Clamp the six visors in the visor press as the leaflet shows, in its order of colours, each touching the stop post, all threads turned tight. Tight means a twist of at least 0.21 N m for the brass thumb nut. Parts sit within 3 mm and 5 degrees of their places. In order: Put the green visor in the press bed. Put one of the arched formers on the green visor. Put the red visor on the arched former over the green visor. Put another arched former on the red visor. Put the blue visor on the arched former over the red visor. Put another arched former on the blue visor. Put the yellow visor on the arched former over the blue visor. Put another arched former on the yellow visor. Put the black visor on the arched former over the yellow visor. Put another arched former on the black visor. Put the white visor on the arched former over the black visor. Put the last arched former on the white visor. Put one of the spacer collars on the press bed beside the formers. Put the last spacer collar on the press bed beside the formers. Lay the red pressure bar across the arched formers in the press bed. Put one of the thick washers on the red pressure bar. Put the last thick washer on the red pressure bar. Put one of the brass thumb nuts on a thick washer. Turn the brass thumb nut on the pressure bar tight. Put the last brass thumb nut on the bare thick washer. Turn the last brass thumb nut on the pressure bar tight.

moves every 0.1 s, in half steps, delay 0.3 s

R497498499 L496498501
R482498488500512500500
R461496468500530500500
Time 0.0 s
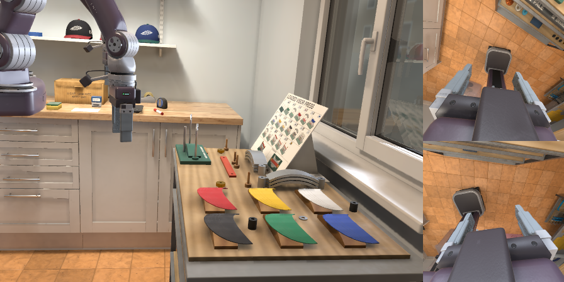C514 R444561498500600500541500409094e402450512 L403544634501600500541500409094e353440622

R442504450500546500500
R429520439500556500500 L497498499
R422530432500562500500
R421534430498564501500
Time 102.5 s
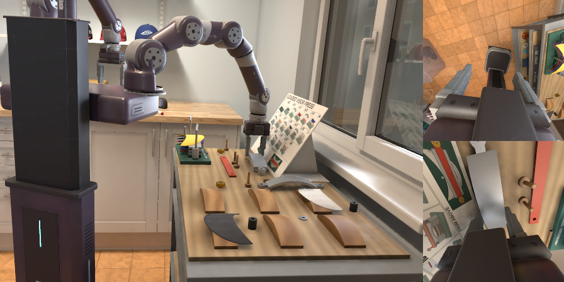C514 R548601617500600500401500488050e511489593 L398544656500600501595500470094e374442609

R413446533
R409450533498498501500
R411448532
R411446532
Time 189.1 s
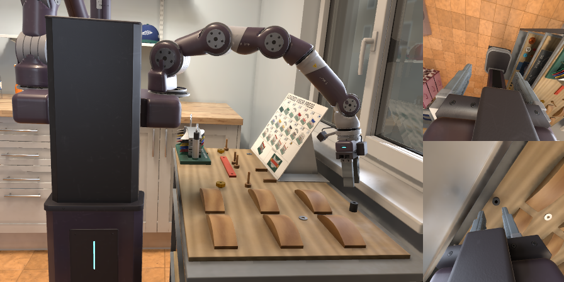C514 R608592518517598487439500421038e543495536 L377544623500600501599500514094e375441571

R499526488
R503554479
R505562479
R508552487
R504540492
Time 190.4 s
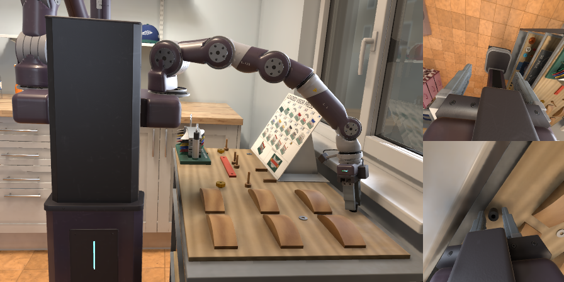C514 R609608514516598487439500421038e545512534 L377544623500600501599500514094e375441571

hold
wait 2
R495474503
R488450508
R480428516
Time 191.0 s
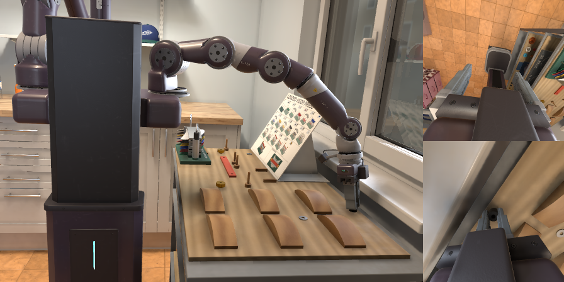C514 R609608513516598487439500421020e545512534 L377544623500600501599500514094e375441571

R467420530500498500500
R450440554500496500500
R433470575501496502500
R423488586501496504500
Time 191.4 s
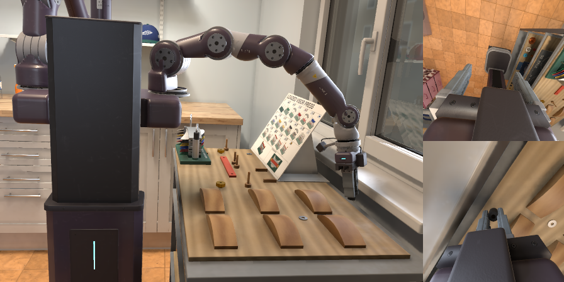C514 R607598516517598487439500421020e544501535 L377544623500600501599500514094e375441571

R423490589501496502500
R422488587501494502500
R422484587501494502500
R421482586502496503500
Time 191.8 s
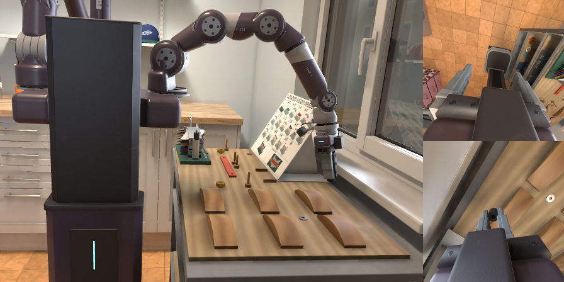C514 R593591531518598487442500419020e539484542 L377544623500600501599500514094e375441571

R421482586502496503500
R422482585501494502500
R423482586501494502500
R422482585501494502500
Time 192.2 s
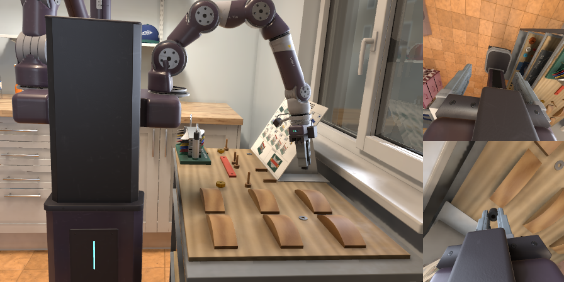C514 R578588550518598488445500417020e532474553 L377544623500600501599500514094e375441571

R421482586
R422482585501496502500
R422482585501494502500
R424482584501494502500
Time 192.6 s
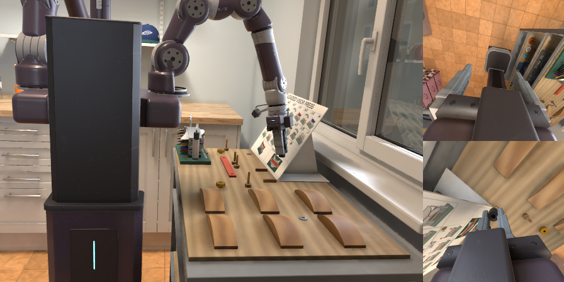C514 R563584568519598489448500414020e521467565 L377544623500600501599500514094e375441571

R423482582502496503500
R423482582502496503500
R424482584501494502500
R424482584501494502500e457486547 Le500502500
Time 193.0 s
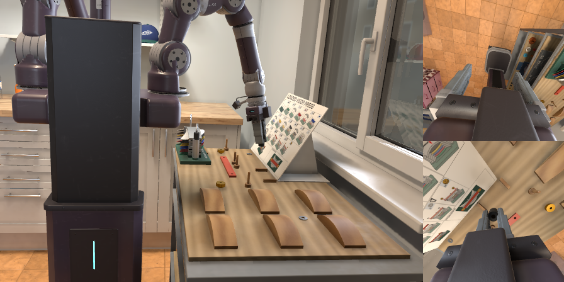C514 R547580587519597489451500413020e509463575 L377544623500600501599500514094e375441571

R424480584501494502500
R424482584
R424482584501496502500
R424480584502494503500
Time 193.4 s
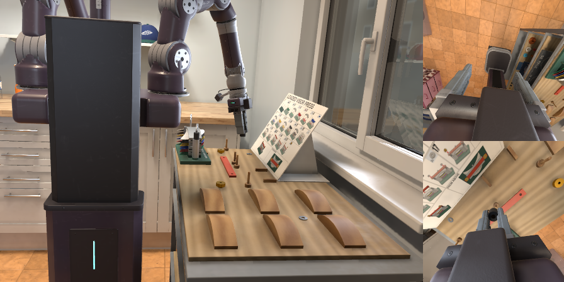C514 R531577605520598490455500411020e498460584 L377544623500600501599500514094e375441571

R424480584502494503500
R427480584501494502500
R427482584
R425482585501496502500
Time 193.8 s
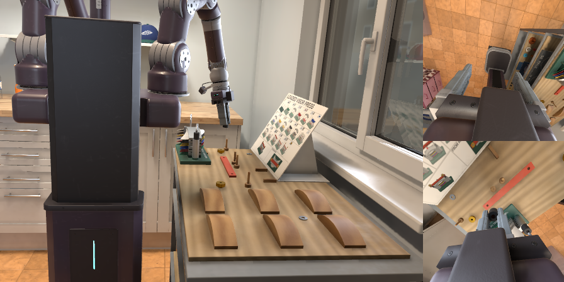C514 R516573623520598491458500409020e488459592 L377544623500600501599500514094e375442571

R425482585501494502500
R424482584501494502500
R427482581501494502500
R438484569
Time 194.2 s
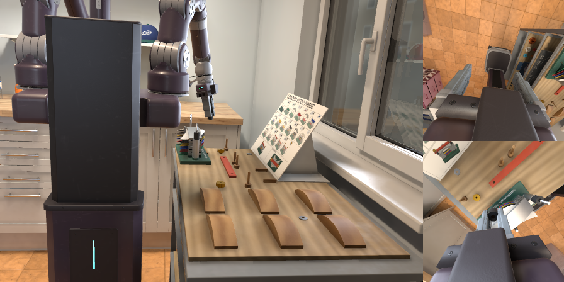C514 R500569642520598491461499408020e479461600 L377544623500600501599500514094e375441571

R451488553501498502500
R471492529
hold
hold
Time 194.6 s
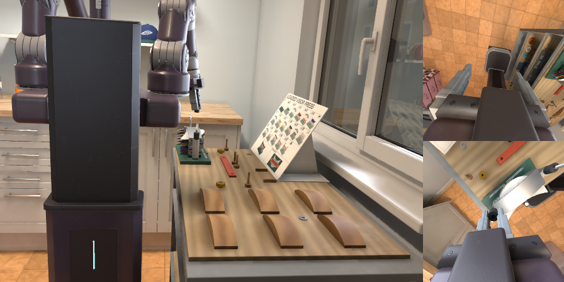C514 R486566658520598491464499407020e472465608 L377544623500600501599500514094e375441571

hold
hold
hold
hold
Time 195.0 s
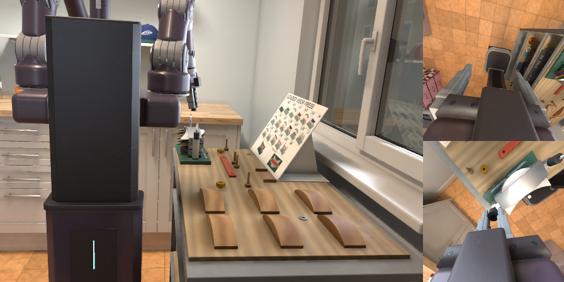C514 R484565660519598492465499406020e470466610 L377544623500600501599500514094e375441571

R501500497
hold
hold
hold
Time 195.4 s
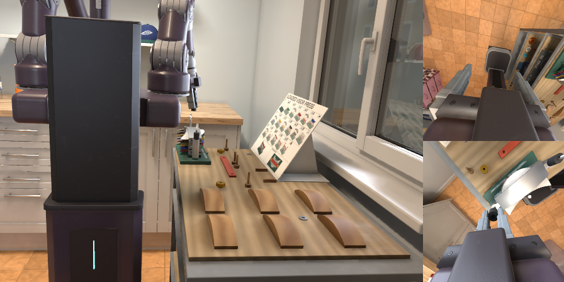C514 R484565660519598492465499406020e470466610 L377544623500600501599500514094e375441571

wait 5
R489504502
R479510505503500501500
R483512504
R491510501
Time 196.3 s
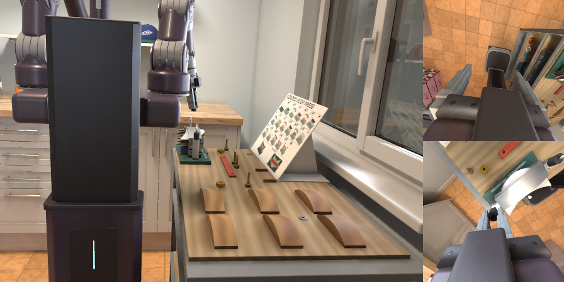C514 R484566660519598492465499407020e470466610 L377544623500600501599500514094e375441571

R497510499
R501510497
R501506497
hold
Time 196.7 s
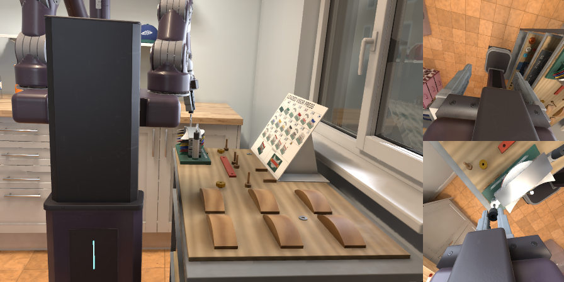C514 R481569661519598493465500407020e469468611 L377544623500600501599500514094e375441571

hold
hold
R499498496
R499496496
R502496496
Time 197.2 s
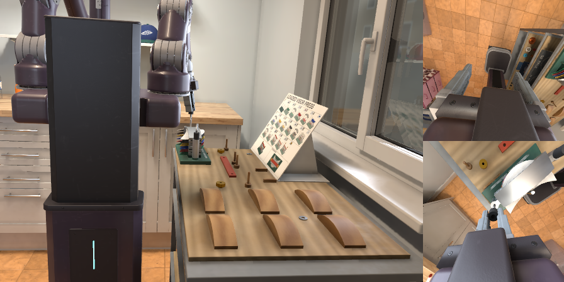C514 R481569661519598493465500407020e469469612 L377544623500600501599500514094e375441571

R502498496
R501504497
R501506497
R501504497
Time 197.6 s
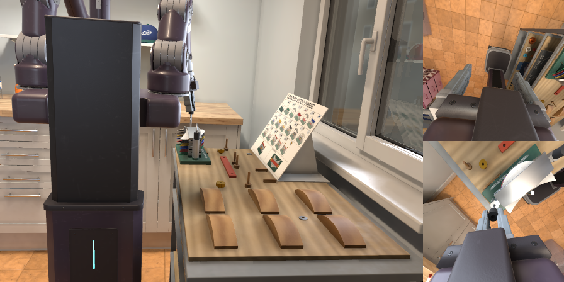C514 R482569661519598493465500406020e469468611 L377544623500600501599500514094e375441571

hold
hold
hold
hold
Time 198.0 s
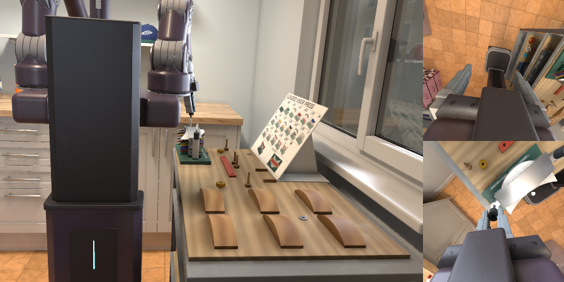C514 R482570661519598493465500407020e469469612 L377544623500600501599500514094e375441571

R499522498
R499546498
R499552498
R499546498
R501534497
R501522497
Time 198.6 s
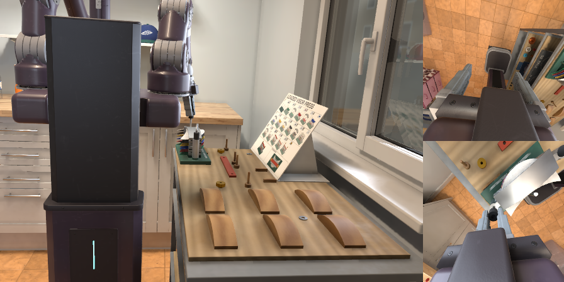C514 R482575661519598492464500407020e469472614 L377544623500600501599500514094e375441571

R498510497
hold
R499498498
hold
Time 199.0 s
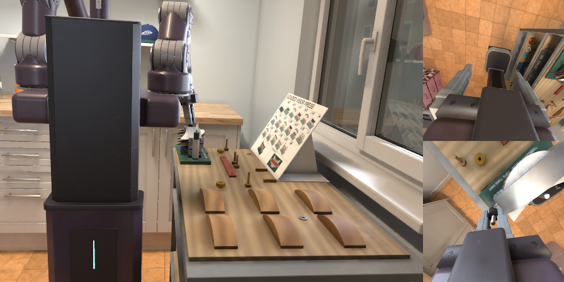C514 R482583661519598493465500406020e469477616 L377544623500600501599500514094e375441571

R501498497500500500512
hold
hold
hold
hold
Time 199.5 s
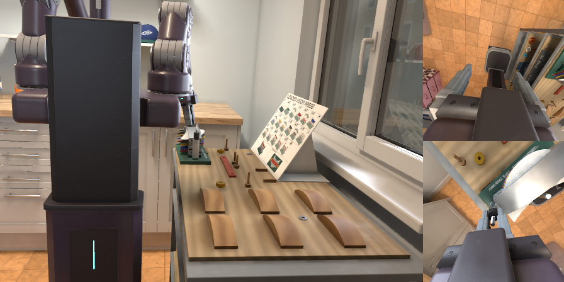C514 R482584661519598493465500406022e469478616 L377544623500600501599500514094e375441571

hold
R499464498500498500510
R501430494500496500500
R511422478501484502500
R525434459502466503500
R537464441501450504500
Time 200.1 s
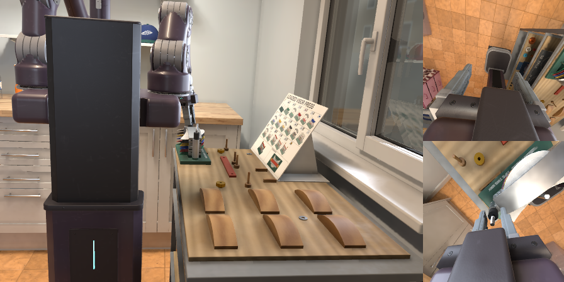C514 R482582661519598493465500406038e469476615 L377544623500600501599500514094e375441571

R545494428499438506500
R548514421497434507500
R548520421497432507500
R545526421496432505500
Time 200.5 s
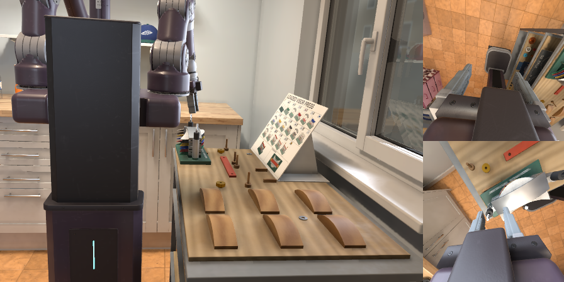C514 R486569654518598499487501401042e472463605 L377544623500600501599500514094e375441571

R545528421496432505500
R544530419496434505500
R547530420495434503500
R547534420495432503500
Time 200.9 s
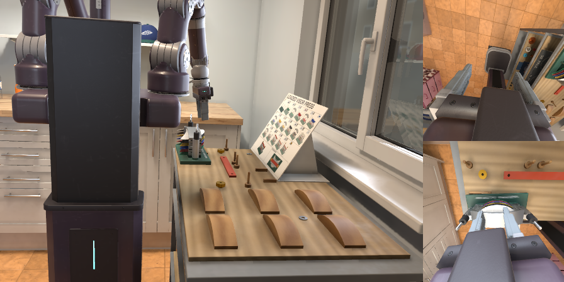C514 R497573637512599505537501407042e479458597 L377544623500600501599500514094e375441571

R547538420492432503500
R547540420494432502500
R546542418493432500500
R547544417493432500500
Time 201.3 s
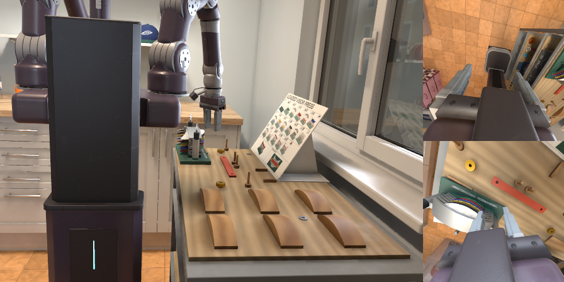C514 R505579623506600507572501431042e491458593 L377544623500600501599500514094e375442571

R546542418493434500500
R537536431494446499500
R527526450494460499500
R514514471496478498500
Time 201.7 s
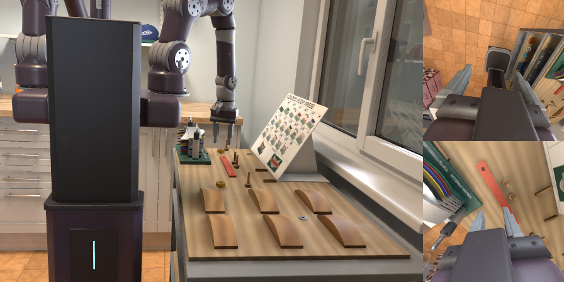C514 R517590604500600504598501481042e503465588 L377544623500600501599500514094e375442571

hold
R499500498499498498500
R497498499
hold
